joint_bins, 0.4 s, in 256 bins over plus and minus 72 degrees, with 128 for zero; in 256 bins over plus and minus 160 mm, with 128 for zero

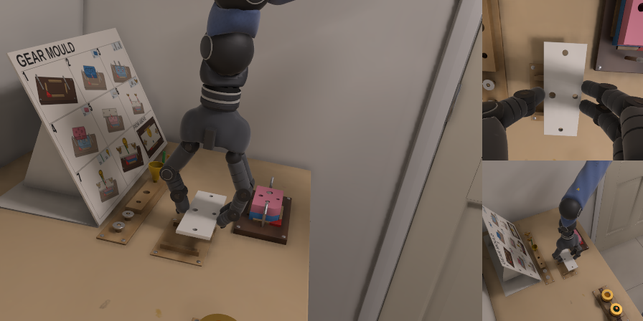R joints 102 34 -119 98 -67 6 -50, 795 -205 879, 0 0 -100, -92 -39 0, 49, tips 0 -36 176, 15 35 178, -15 36 178. Torso joints 718. Base. Camera 438 355 1243, 44 -81 -38, -84 -53 16

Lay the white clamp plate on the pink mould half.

137 144 125 137 124 130 120 58 128 128 128 128 128 128 128 128 128 128 128 128 128
